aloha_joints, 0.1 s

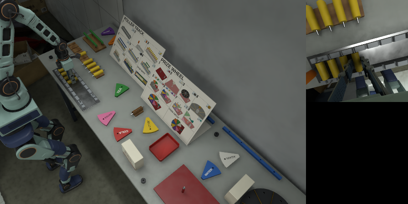R joints -14 22 0 135 0 23 14, 356 79 44, 0 0 -100, 0 -100 0, 29. Torso joints 374. Base. Camera 98 -1052 1223, 38 46 -80, 78 -62 1
[-0.241, 0.376, -0.003, 2.356, 0.000, 0.409, 0.240, 0.21, 0.374, 0.000, 0.000, 0.000]

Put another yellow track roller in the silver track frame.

[-0.259, 0.325, -0.002, 2.317, -0.001, 0.497, 0.260, 0.21, 0.374, 0.000, 0.000, 0.000]
